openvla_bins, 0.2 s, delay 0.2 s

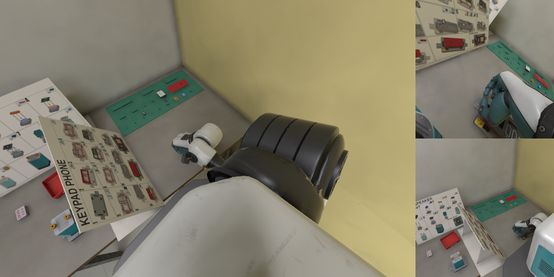R -111 68 713, -10 59 80, -83 -49 26, 0, tips 18 36 106, 19 56 108, 7 44 66, -10 41 59, -21 41 54. Base. Head -50 60. Camera 684, 0 -50 -87

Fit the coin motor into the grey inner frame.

120 103 141 129 131 134 0 128 128 128 128 128 128 128 128 128 128 128 128 128 128 128 128 128 128 128 128
